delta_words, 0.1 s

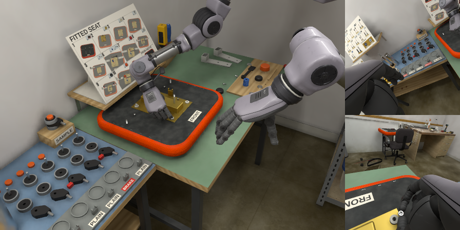R -40 817 1035, 40 91 14, 21 6 -98, 0, tips 15 35 108, 22 57 110, 5 44 72, -11 40 64, -27 37 58. L 155 494 542, -2 100 -8, 97 0 -25, 96, tips 15 12 123, 26 -105 124, 5 -106 125, -16 -106 122, -40 -102 103. Base. Camera 893, -2 62 79, 100 3 0

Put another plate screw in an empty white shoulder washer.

R right 3 down 2 away 1 tipaway 0 open 1t500501499i500499500m500500500r500500501l500500501 L right 0t500500500i500500500m500500500l500500500 B500500500
